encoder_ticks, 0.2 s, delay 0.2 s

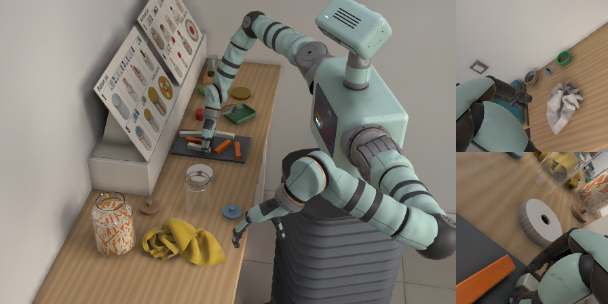R joints 63 83 -120 92 4 28 42, 334 -412 25, 0 0 -100, 51 86 0, 14, tips 13 21 105, 13 57 105, 5 37 62. L joints -19 95 49 116 121 -96 54, 355 433 434, 0 0 -100, -100 0 0, 81, tips 13 10 103, 18 -89 104, 3 -90 105. Torso joints 374. Base. Camera 600 1329 1383, -15 -78 -61, -98 18 2
2761,2992,682,3095,2088,2363,2527,14,13,21,105,13,57,105,5,37,62,1834,3124,2601,3366,3430,958,2664,81,13,10,103,18,-89,104,3,-90,105,374,0,0,2048

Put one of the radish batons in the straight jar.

2765,2988,677,3087,2086,2371,2535,2,13,30,105,14,50,105,5,37,62,1834,3125,2600,3366,3430,959,2664,81,13,10,103,18,-89,104,3,-90,105,374,0,0,2048
